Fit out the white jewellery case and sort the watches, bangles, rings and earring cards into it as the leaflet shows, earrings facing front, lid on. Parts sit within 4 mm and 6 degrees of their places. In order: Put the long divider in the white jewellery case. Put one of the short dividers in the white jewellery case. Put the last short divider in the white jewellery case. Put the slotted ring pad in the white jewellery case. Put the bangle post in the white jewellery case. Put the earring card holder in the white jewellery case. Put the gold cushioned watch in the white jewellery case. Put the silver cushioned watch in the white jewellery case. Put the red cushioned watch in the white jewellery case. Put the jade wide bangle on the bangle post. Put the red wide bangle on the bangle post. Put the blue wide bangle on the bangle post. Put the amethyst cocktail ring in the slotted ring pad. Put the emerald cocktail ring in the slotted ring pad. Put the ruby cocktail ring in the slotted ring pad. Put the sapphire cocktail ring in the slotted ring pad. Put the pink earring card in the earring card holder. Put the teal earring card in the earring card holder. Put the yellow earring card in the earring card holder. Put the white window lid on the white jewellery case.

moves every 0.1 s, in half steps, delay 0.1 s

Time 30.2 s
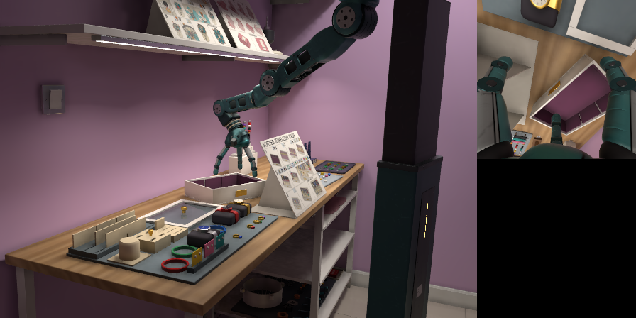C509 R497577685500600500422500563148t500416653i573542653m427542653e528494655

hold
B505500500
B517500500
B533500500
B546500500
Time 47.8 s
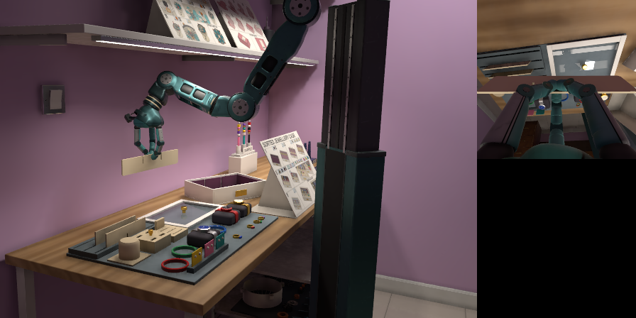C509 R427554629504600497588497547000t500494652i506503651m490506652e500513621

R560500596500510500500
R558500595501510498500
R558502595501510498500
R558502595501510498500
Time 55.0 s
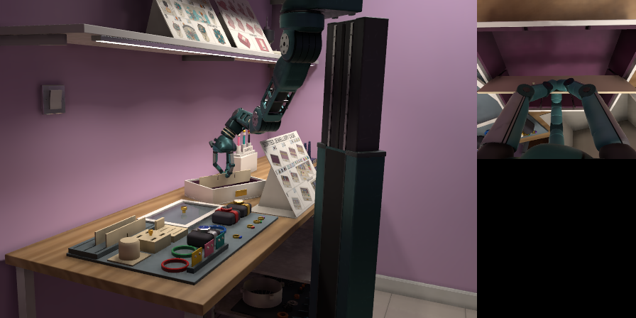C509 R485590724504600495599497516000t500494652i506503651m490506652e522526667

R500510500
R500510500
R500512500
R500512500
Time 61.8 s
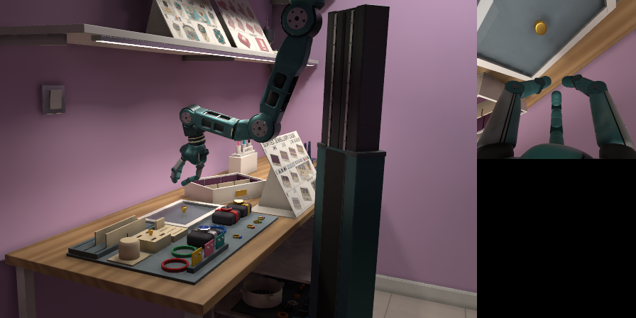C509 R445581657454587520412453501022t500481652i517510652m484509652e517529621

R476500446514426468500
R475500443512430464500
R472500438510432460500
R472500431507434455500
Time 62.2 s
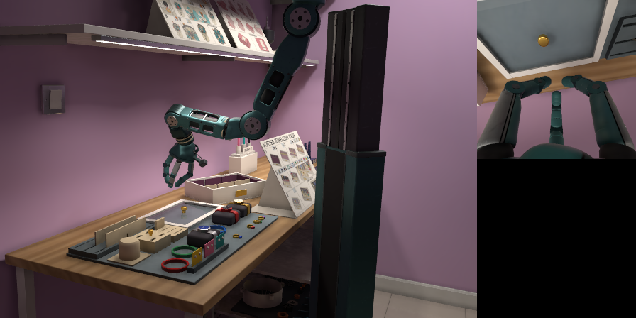C509 R439581643471595507419479444022t500481652i517510652m484509652e505524617

R472500428505438451500
R473500426505436461500
R476500426503430477500
R480502427502424491500
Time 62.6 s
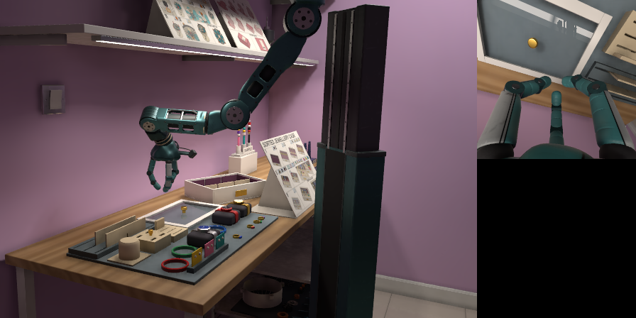C509 R434581628499600504452503412022t500481652i517510652m484509652e492517609

R483500427501420498500
R484502425500418500500
R482502425500420500500
R478502423500420500500
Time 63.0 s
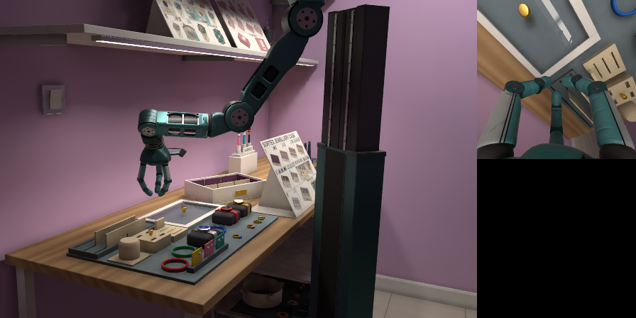C509 R431582615499600504501504400022t500481652i517510652m484509652e496520604

R477502419500420500500
R477502415502420501500
R476504413500420503500
R477512422499428502500
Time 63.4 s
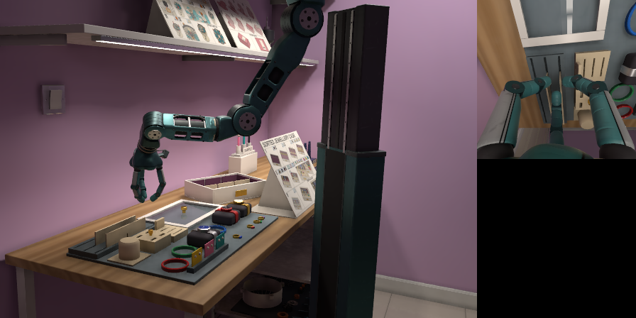C509 R425582595497600505562505422022t500481652i517510652m484509652e501522598

R480524434499438502500
R486538459499452502500
R493546482499466502500
R498534499499482502500
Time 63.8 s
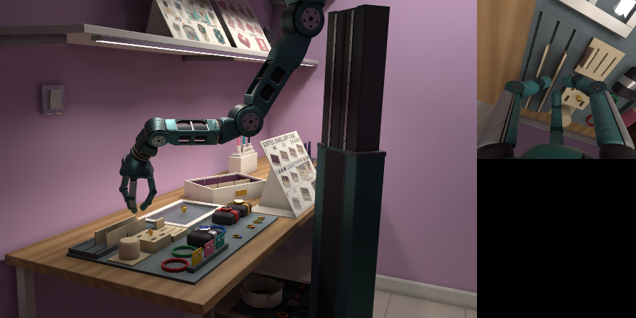C509 R422587584495600503587506451022t500481652i517510652m484509652e501521596

hold
hold
hold
hold
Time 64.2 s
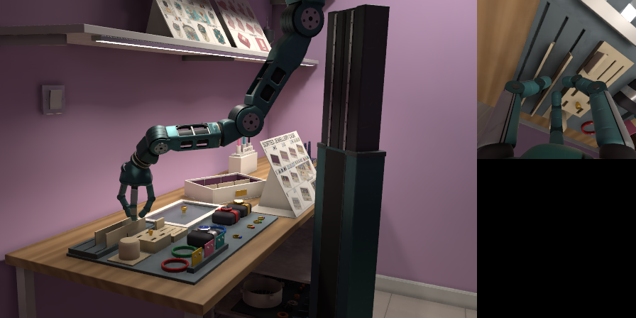C509 R421591584494600503591506459022t500481652i517510652m484509652e502522596

R500516500
R501530498500502497500
R501532498
R500526500500500500500
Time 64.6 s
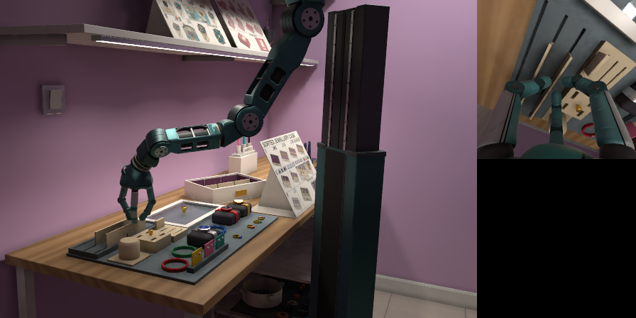C509 R422595583496600502591505458022t500481652i517510652m484509652e500520596

R500516500
R500504500
hold
hold
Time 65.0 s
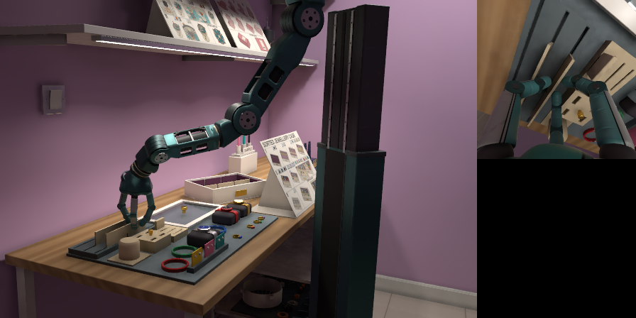C509 R422598583495600502591505458022t500481652i517510652m484509652e499520596

Rt500503500i498499500m502499500
Rt500505500i496498500m504498500
Rt500505500
Rt500505500i496498500m504498500
Rt500505500i496498500m504498500
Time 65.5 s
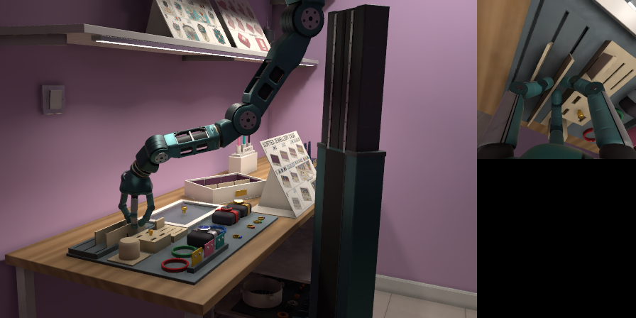C509 R422598583495600502591505458013t500486652i513508652m487507652e499520596

Rt500505500i496498500m504498500
Rt500501500i496498500m504497500
Ri501500500m505497500
Rt500500499i501500500m506497499
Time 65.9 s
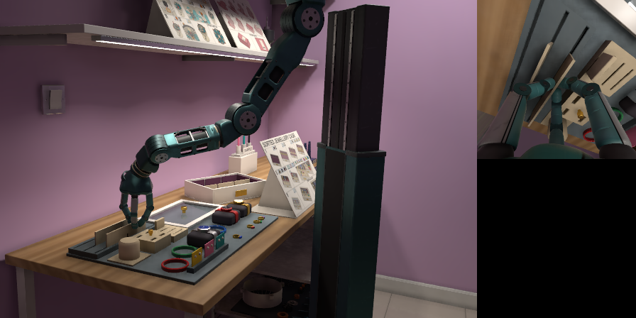C509 R422598583495600502591505458007t500487653i511506653m490506653e499520596

Rm506497499
Rt500508497i491495496m508495495
Rt500514493i484491491m515492489
Rt500519490i479488486m520489484
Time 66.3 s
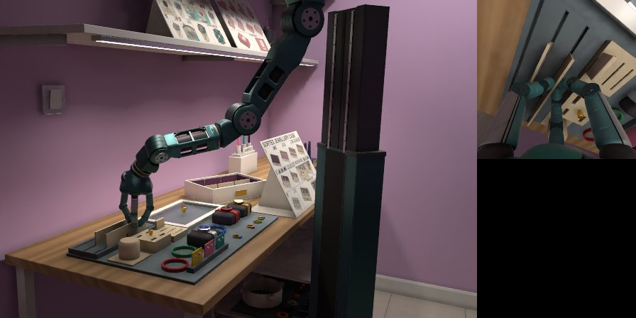C509 R422598583495600502591505458003t500488653i508505651m493504653e499520596

Ri484491489m519489486
Ri484490488
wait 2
R500482500
R502460501500502500500
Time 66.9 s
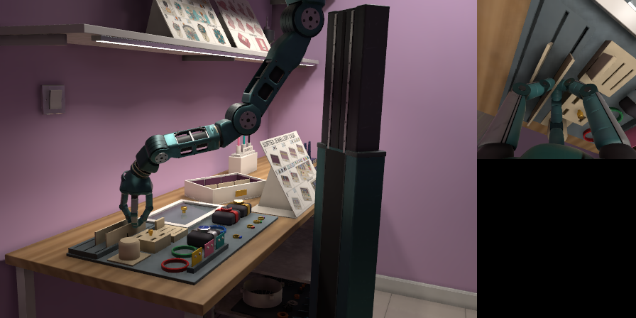C509 R422596583495600502591505458000t500488653i506503650m494503652e500520596

R502438504500510500500
R506424512500518500500
R514418534500528500500
R529426558501532498500
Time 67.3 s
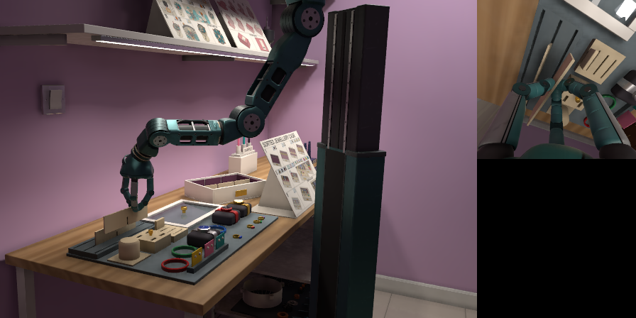C509 R422583585495600503586506450000t500488653i506503650m494503652e502522597

R539448578501536498500
R543474591501538498500
R545492595500540497500
R545498593501540498500
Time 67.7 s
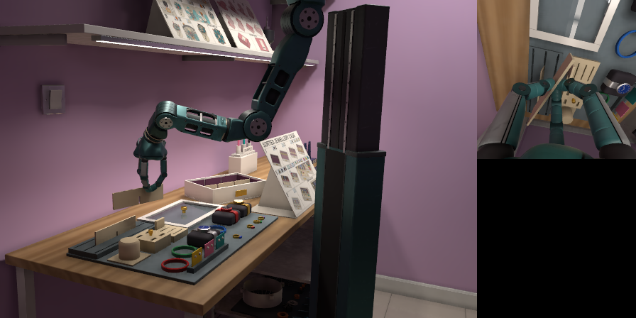C509 R432574604496600504568505427000t500488653i506503650m494503652e510526603

R542500590501540498500
R541500587501538498500
R539500583501538498500
R541500582501538498500
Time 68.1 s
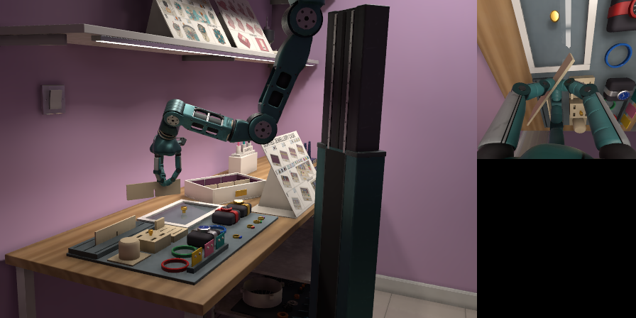C509 R441574622498600504545505411000t500488653i506503650m494503652e515529609

R539500580501540498500
R539500580500540500500
R537500579502538501500
R537500579503538500500
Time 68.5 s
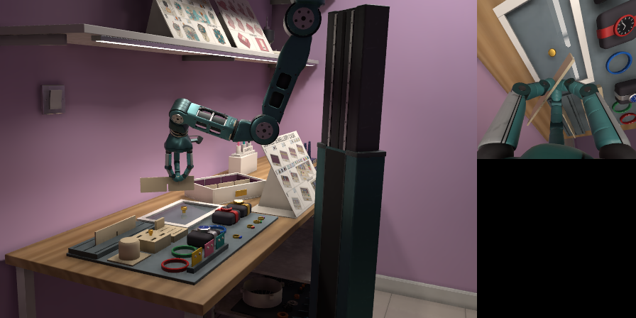C509 R448574637499600504521504402000t500488653i506503650m494503652e517529612

R540500579501538498500
R537500579501538498500
R539500580501538498500
R539500580501538498500
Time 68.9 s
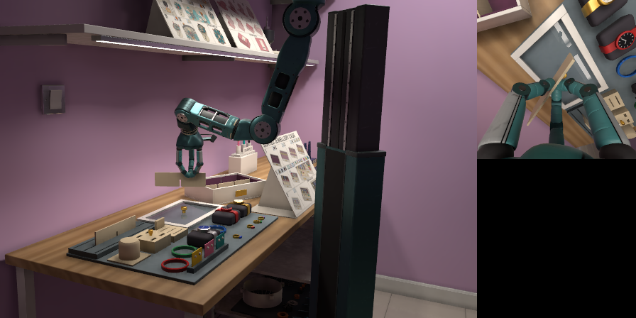C509 R457574656501600505490505401000t500488653i506503650m494503652e517529618

R539500580501538498500
R539498583502540501500
R541498584502540501500
R541498587501538498500
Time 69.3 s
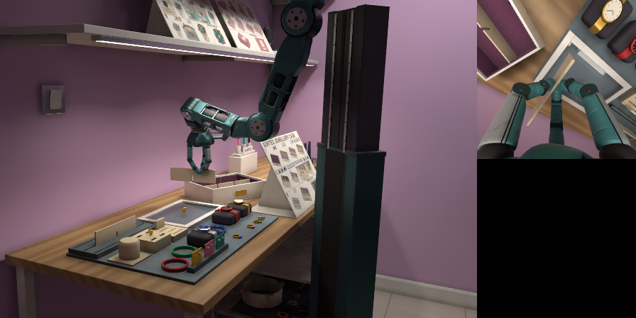C509 R466574674502600504462505408000t500488653i506503650m494503652e516528624

R543500591501538498500
R545500595501538498500
R547500597501538498500
R547500597501536498500
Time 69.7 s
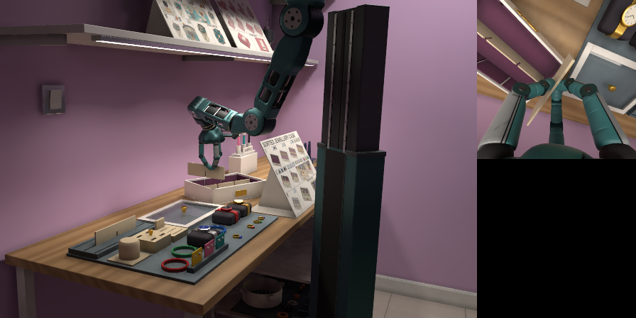C509 R476574693504600503438505422000t500488653i506503650m494503652e513524635

R541508584502530501500
R533520566502524501500
R519534537503516500500
R507540513501512498500
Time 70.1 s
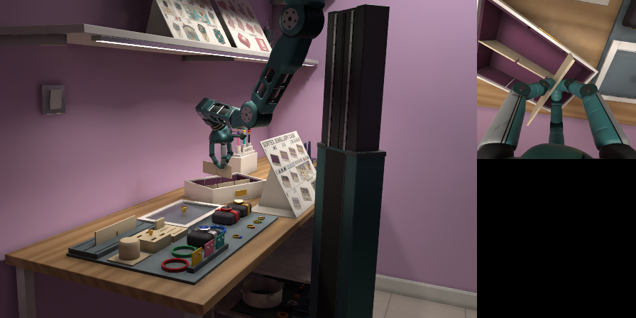C509 R483578707504600503425505434000t500488653i506503650m494503652e511519645

R502528501
hold
hold
hold
R500500500
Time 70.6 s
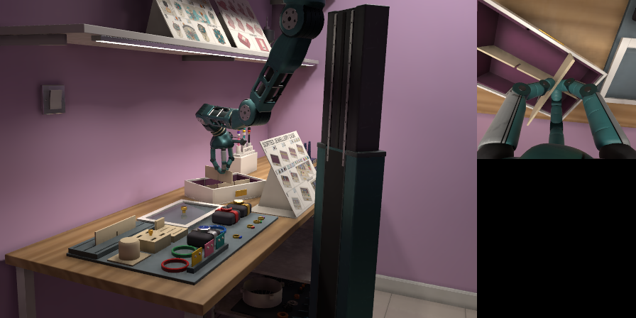C509 R483582708505600503423506436000t500488653i506503650m494503652e510519646

hold
hold
hold
R499498502
R496496505498498499500
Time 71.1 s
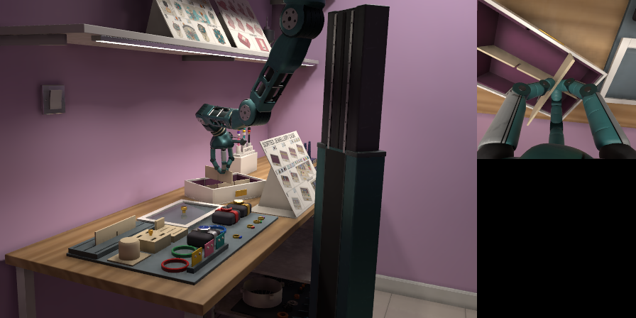C509 R483582708505600503423506436000t500488653i506503650m494503652e510519646

R495496506495498496500
R496500505494498495500
R499504504495500496500
R500508503
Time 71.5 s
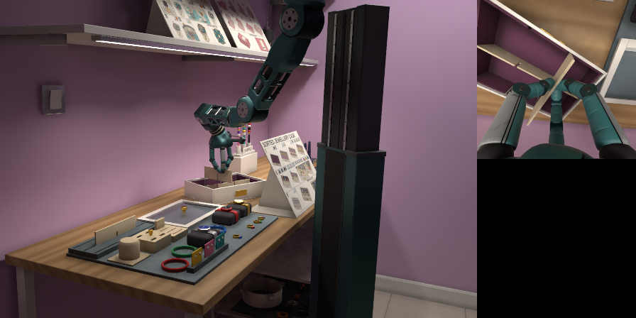C509 R482582709508600500424506435000t500488653i506503650m494503652e508516649

R500510500
R498508496
R495504496
R495504496
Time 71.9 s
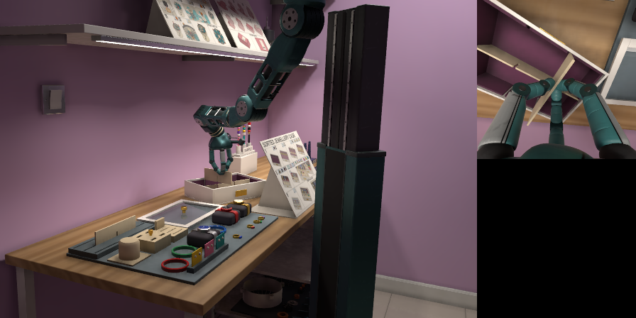C509 R482584708508600499424506435000t500488653i506503650m494503652e507516649

R494506501
R496506505
R499506504i484491489
R501506506
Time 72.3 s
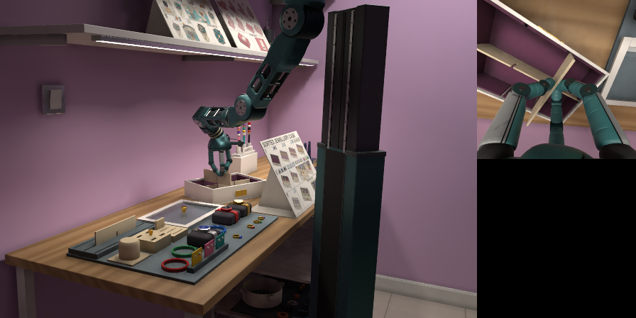C509 R481585709508600499424506435000t500488653i506503650m495503652e507515650

R499508504
R499508504502500501500
R500506503503500502500
R500506500505500504500
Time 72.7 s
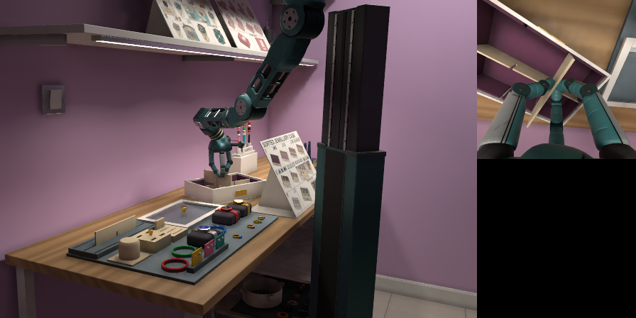C509 R482586709507600500424506435000t500488653i506503650m495503652e507515650

R498506499506500505500
R498508496506500505500
R500510497505500504500
R501510498503500502500
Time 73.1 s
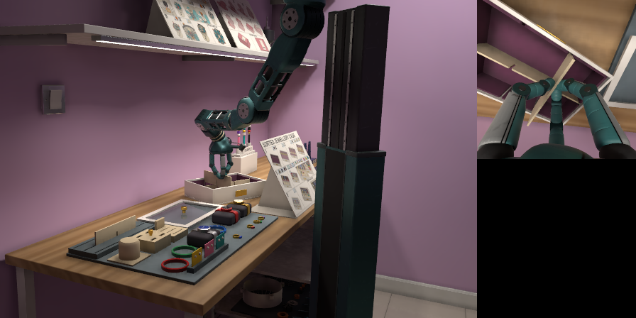C509 R482588708505600504424506436000t500488653i506503650m494503652e509517647

R503512500
R501512498502500501500
R501512498
R501512498
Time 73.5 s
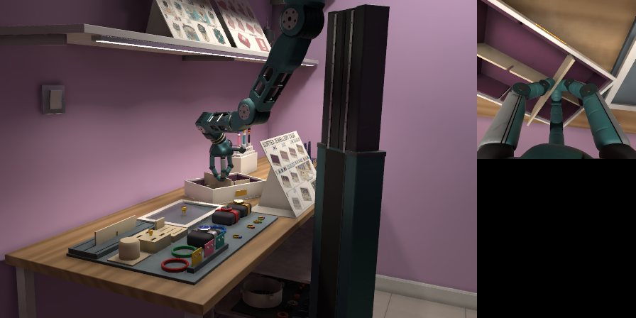C509 R482590708504600505424506436000t500488653i506503650m494503652e510518646

R503512500
R501512498
R500510500
R500510500
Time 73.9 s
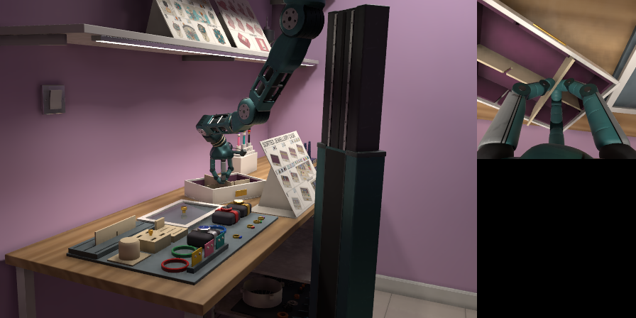C509 R482593708503600505424506436000t500488653i506503650m494503652e509518647

R500512500
R500512500
R500512500
R500512500
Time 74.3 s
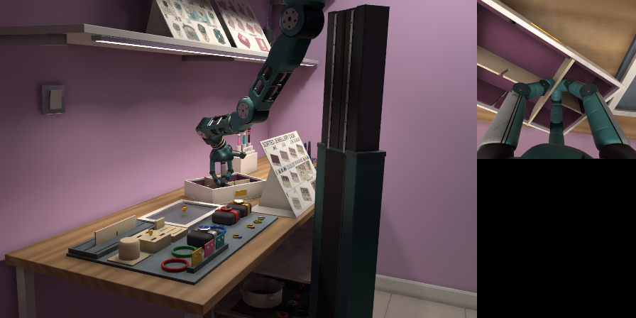C509 R482596708504600505424506436000t500488653i506503650m494503652e509517648

R500510500
R500510500
R500512500
R500510500
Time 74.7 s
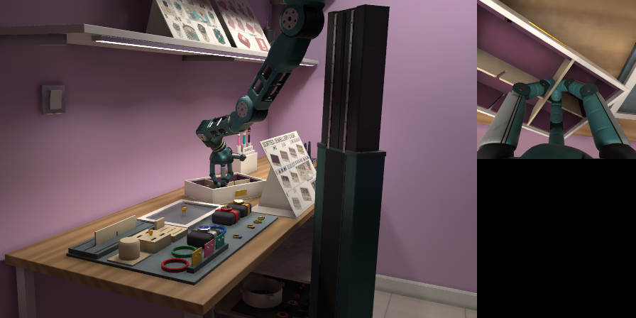C509 R482598708503600505424506436000t500488653i506503650m494503652e508516649

hold
R500500500
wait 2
Rt500511495i490494494m511494493
Rt500502499i498499499m502499499
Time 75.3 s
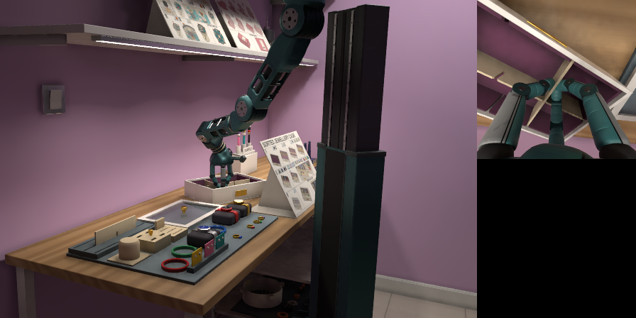C509 R482599708503600505424506436000t500488653i506503650m494503652e507516649

Rt500499500i501500500m499500500
Rt500499500i501501500m499501500
Rt500498499i502501499m499501499
Rt500498499m498501499
Rt500496500i503502500m497502500
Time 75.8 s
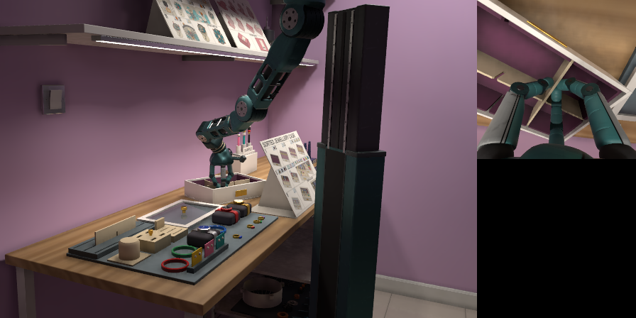C509 R482599708503600505424506436006t500485653i508505650m492505651e507516649

Rt500497500m496502500
Rt500499500m498501500
Ri502501501m497502500
R500500500t500501500i502501502m497502501
Rt500501500i503502502
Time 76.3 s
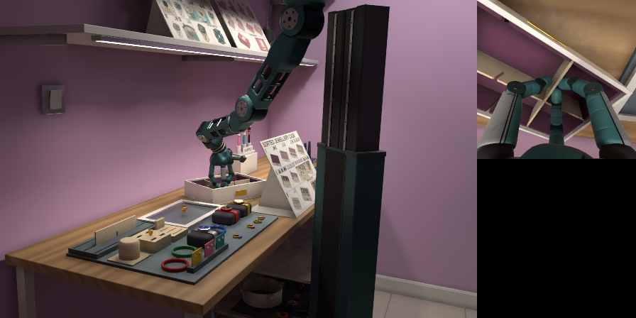C509 R482599708503600505424506436012t500482653i511506651m489506651e507516649

hold
hold
R500476500t500497500i503502500m495503501
R498450499500498500500i503502500
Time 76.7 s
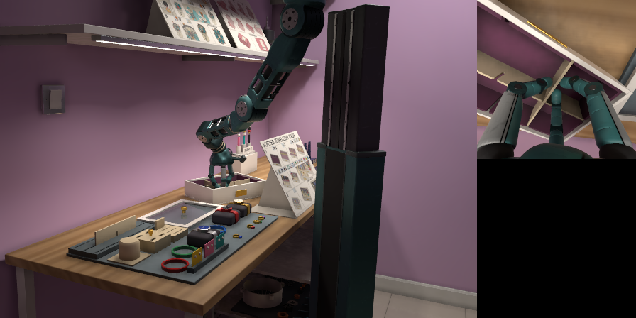C509 R482598708503600505424506436015t500483653i514508652m487508652e508517648

R496432492500492500500t500498500m497502500
R489428479500484500500
R475446451498476499500
R460470427498470499500
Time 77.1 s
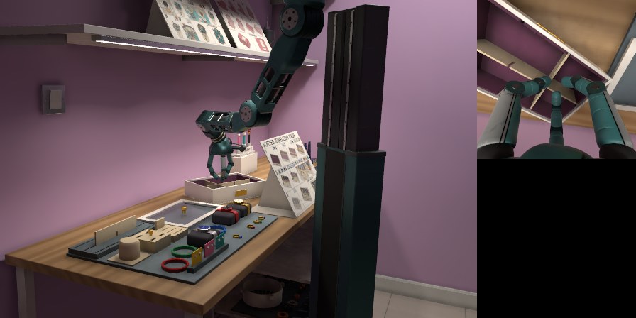C509 R480584705503600506429506430022t500481653i516509652m483510652e512522641

R451490412498466499500
R448498407500462500500
R448500407500460500500
R450500411498460499500
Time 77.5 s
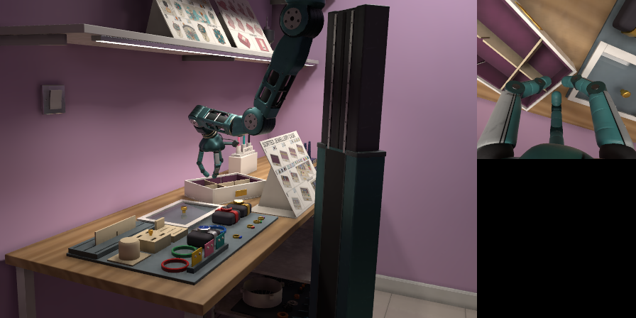C509 R472582690502600506446506416022t500481653i517510652m483510652e514525632

R453500416497462500500
R457502419499462502500
R455500420499462502500
R457500422498460499500
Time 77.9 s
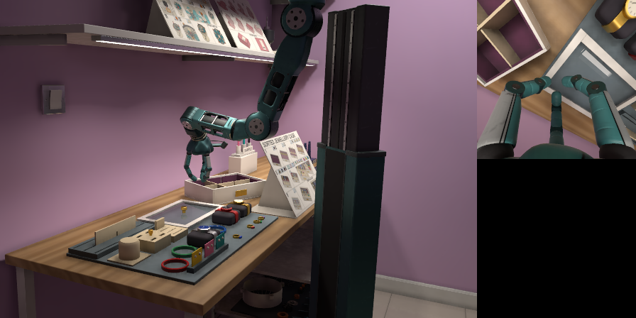C509 R460582669500600507475507403022t500481653i517510652m483510652e516528621

R457500424500460500500
R459502426500462500500
R459500426497462500500
R457500424497462500500
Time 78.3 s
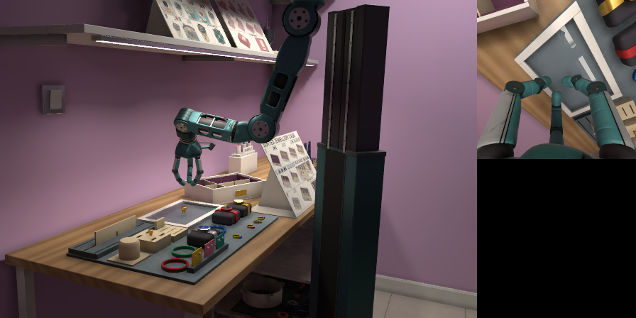C509 R452582655499600507500507400022t500481653i517510652m483510652e516529617

R457500424499460502500
R457500424500460500500
R459500426500462500500
R457500424499462502500
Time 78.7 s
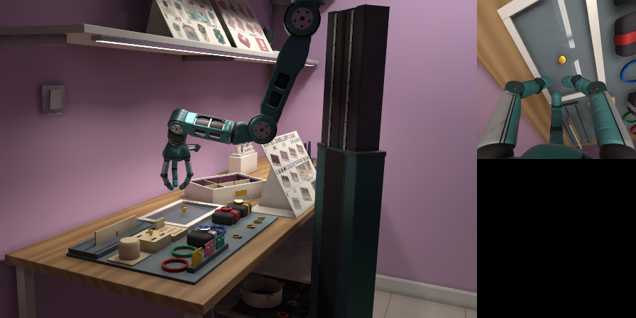C509 R442582637498600506532506405022t500481653i517510652m483510652e514528612

R457500424497460500500
R456498423498460499500
R455500420500462500500
R453500416499462502500
